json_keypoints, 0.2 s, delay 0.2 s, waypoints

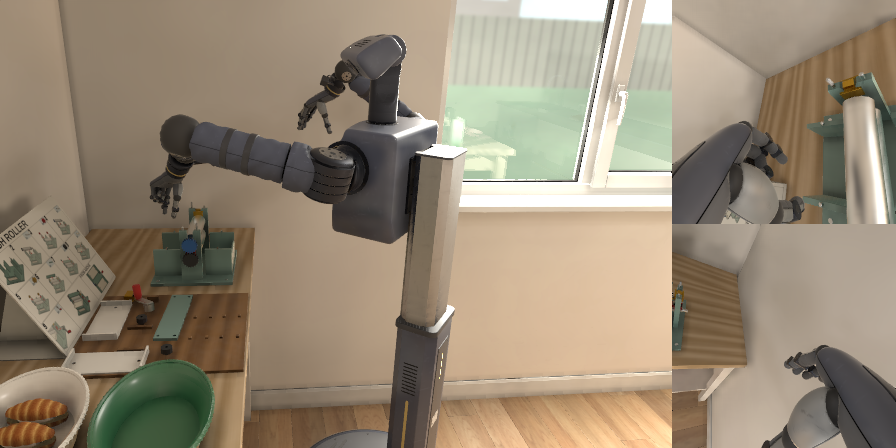R 456 -336 418, 0 0 -100, 100 0 0, 96, tips 15 -12 123, 21 106 124, 4 106 125, -13 107 122, -28 104 102. L 666 138 205, -2 18 -98, -95 29 7, 27, tips 15 -18 124, 15 -76 126, 6 -43 75, -10 -41 66, -21 -39 59. Base. Camera -498 1188 731, 46 -82 -34, -86 -50 4
{"right": {"points": [455.8, -336.0, 537.5, 397.8, -336.0, 417.6, 513.8, -336.1, 417.5], "thumb": [14.9, -12.1, 123.1], "index": [21.1, 105.7, 124.2], "middle": [3.9, 106.3, 125.3], "ring": [-12.5, 106.7, 121.6], "little": [-28.1, 104.4, 102.2]}, "left": {"points": [668.6, 115.5, 322.7, 644.1, 144.4, 206.5, 688.5, 131.0, 203.1], "thumb": [15.0, -18.1, 124.3], "index": [15.4, -76.0, 125.6], "middle": [6.0, -43.4, 74.7], "ring": [-9.7, -40.5, 66.3], "little": [-21.5, -39.3, 59.2]}, "base": [0.0, 0.0, 0.000]}

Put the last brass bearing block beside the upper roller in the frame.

{"right": {"points": [456.0, -336.3, 537.4, 398.0, -336.3, 417.4, 514.0, -336.4, 417.4], "thumb": [14.9, -12.0, 123.1]}, "left": {"points": [666.0, 162.8, 289.2, 637.0, 194.9, 175.4, 678.2, 194.6, 172.3], "thumb": [15.1, -19.2, 124.3], "index": [15.3, -74.1, 125.5], "middle": [6.0, -43.4, 74.9], "ring": [-9.8, -39.7, 66.8], "little": [-21.3, -39.3, 59.2]}, "base": [-0.1, 0.0, 0.000]}
